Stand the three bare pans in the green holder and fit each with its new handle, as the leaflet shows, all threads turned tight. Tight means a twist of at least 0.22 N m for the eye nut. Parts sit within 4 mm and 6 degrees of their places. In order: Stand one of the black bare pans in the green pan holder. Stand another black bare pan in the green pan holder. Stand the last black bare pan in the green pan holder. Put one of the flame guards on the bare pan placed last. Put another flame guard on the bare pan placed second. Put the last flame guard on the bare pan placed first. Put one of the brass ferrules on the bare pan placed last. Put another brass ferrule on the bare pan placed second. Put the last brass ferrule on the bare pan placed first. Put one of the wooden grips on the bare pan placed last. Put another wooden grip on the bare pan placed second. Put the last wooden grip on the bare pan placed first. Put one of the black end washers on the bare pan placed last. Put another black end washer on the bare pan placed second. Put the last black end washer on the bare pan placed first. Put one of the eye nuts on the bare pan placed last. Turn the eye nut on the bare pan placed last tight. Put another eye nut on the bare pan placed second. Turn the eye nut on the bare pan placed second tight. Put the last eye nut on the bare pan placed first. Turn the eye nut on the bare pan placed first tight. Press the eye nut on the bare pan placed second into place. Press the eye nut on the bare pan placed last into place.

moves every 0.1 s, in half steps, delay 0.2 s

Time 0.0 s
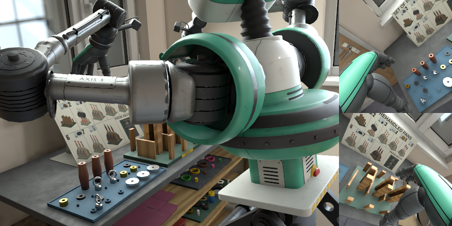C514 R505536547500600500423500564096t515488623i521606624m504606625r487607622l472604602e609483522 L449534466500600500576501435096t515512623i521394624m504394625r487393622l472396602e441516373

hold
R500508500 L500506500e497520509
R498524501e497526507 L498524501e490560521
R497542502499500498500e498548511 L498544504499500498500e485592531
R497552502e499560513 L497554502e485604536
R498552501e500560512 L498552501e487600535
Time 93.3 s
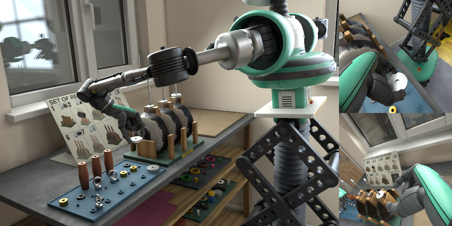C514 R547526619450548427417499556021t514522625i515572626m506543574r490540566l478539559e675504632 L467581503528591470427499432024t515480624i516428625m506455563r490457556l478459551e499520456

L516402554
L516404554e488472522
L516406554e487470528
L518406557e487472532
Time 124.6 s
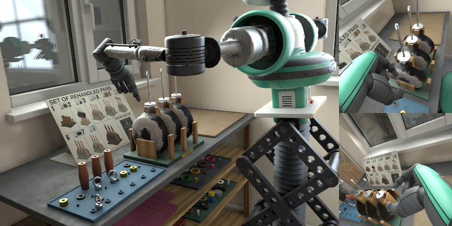C514 R547526619450548427417499556021t514522625i515572626m506543574r490540566l478539559e675504632 L468554524538592508517502401018t515476624i515431625m506456574r490460566l478461559e510512438

L494574476499462498500
L495574474501462497500
L495574474502460499500
L494572476500460500500
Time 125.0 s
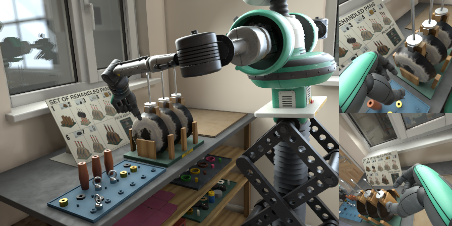C514 R547526619450548427417499556021t514522625i515572626m506543574r490540566l478539559e675504632 L467570519536592519544501410021t515478625i515428626m506456574r490460566l478461560e517513431

L494574476500462500500
L495574474502462499500
L495574474502462499500
L496572476501464497500
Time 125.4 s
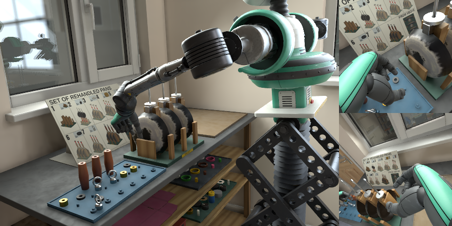C514 R547526619450548427417499556021t514522625i515572626m506543574r490540566l478539559e675504632 L465586515530591529568501426021t515478625i515428626m506456574r490460566l478461560e521512427

L497568481500474500500
L496558486500484500500
L497540492
L499522498
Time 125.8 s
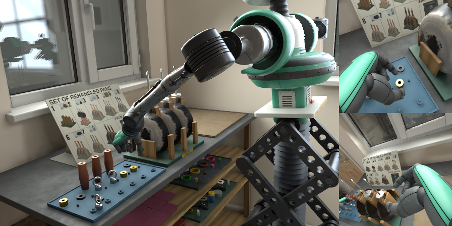C514 R547526619450548427417499556021t514522625i515572626m506543574r490540566l478539559e675504632 L464601510524590536582501443021t515478625i515428626m506456574r490460566l478461560e522513427

hold
L500502500
hold
hold
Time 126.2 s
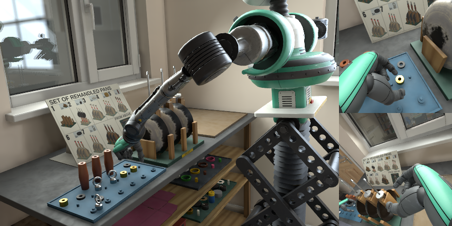C514 R547526619450548427417499556021t514522625i515572626m506543574r490540566l478539559e675504632 L464605510523590536583501444021t515478625i515428626m506456574r490460566l478461560e520515428

L492516510
L483534521498500501500
L481548522
L487550516
L493538507
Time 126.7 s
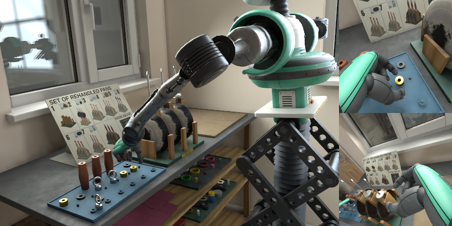C514 R547526619450548427417499556021t514522625i515572626m506543574r490540566l478539559e675504632 L462608512523590536583501444021t515478625i515428626m506456574r490460566l478461560e518517431

L497522502499498503500
hold
hold
hold
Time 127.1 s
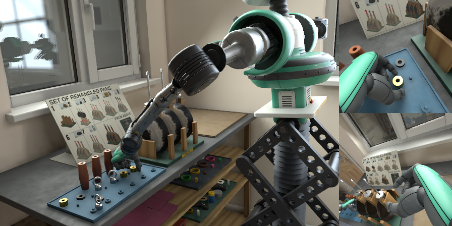C514 R547526619450548427417500556021t514522625i515572626m506543574r490540566l478539559e675504632 L460617514523591535583501445021t515478625i515428626m506456574r490460566l478461560e514522434

Lt500496500i500504500
Lt500490500i500509500
Lt500491500
Lt500490498i501506498m500500499r500500499l501500499
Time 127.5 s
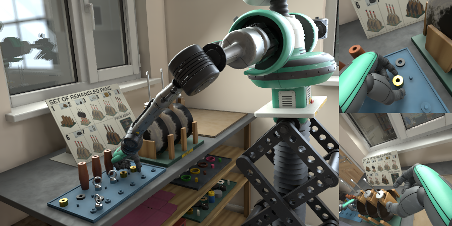C514 R547526619450548427417499556021t514522625i515572626m506543574r490540566l478539559e675504632 L460617514522591535584501445020t515478625i515430626m506456574r490460566l478461560e514522435

Lt501486496i502512496m500500497r500500497l501500497
Lt501480494i503516495
Lt500487497i501511497m500500497r500500497l501500497
Lt500486496i501512496m500500497r500500497l501500497
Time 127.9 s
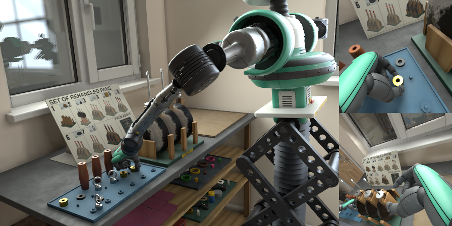C514 R547526619450548427417499556021t514522625i515572626m506543574r490540566l478539559e675504632 L460617514522591535583501445009t516470624i516437625m506456572r490460564l479461558e514522435

Lt500488497i501511497m500500497r500500497
Lt500492498i501506498m500500497r500500497l500500498
Lm500500497r500500497l500500498
L500498500m500500497r499499498l500499498
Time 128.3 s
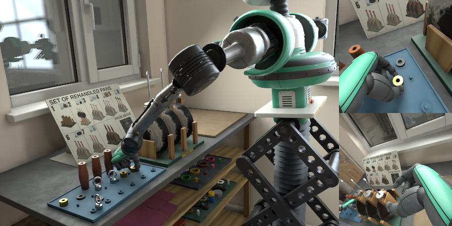C514 R547526619450548427417499556021t514522625i515572626m506543574r490540566l478539559e675504632 L460617514522591535584501445009t516470624i515437625m507456569r491460560l479461555e514522435

L500484500m500500497
L500462500500502500500
L500430500500506500500m500499498r500499499l500499499
L501406502502510499500i501508498
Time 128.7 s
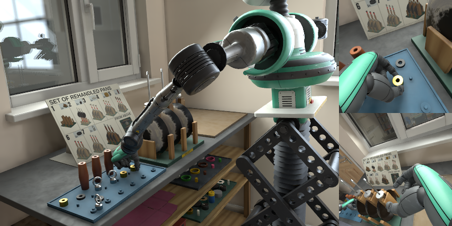C514 R547526619450548427417500556021t514522625i515572626m506543574r490540566l478539559e675504632 L460615514522591535583501445009t515470624i515436625m507456565r490460558l479460553e514521434

L502394506502520499500r500499499l500499499
L502392511500530500500t501490497i501510497r500499499
L505394516500538500500t501488497i502512497
L509396521499540498500t501486496i502513496r500499499
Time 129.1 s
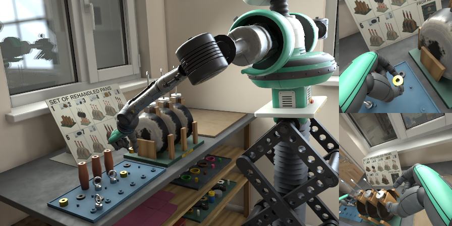C514 R547526619450548427417499556021t514522625i515572626m506543574r490540566l478539559e675504632 L460595515526591533577501436010t515470624i515436625m507455563r490459557l478459552e518515430

L511398528501542497500t501485496i502515496m500500499r500499499
L512398533501542497500t502483495i503517495
L514398532502540499500
L515400533502540499500
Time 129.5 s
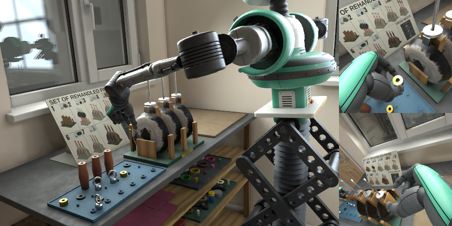C514 R547526619450548427417499556021t514522625i515572626m506543574r490540566l478539559e675504632 L463574519534591524556501417009t515469624i515437625m507455563r490458556l478458551e518513429

L515400533500540500500
L517402537499540498500e458494542
L519404540499540498500
L523408547500540500500
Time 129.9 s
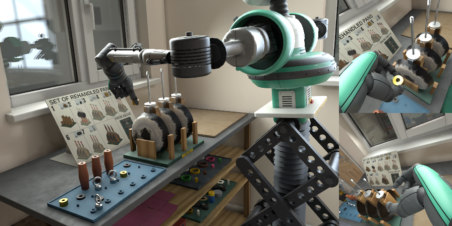C514 R547526619450548427417499556021t514522625i515572626m506543574r490540566l478539559e675504632 L466553525539591513531501405009t516470624i516437625m507455562r490457556l478458551e513513435

L529418555500540500500t501486496i501514496
L533426565500540500500t501491498i501509498l500500499
L539438575499540498500t501493498i501507498
L543452581499540498500m500500501l501500500e458484589
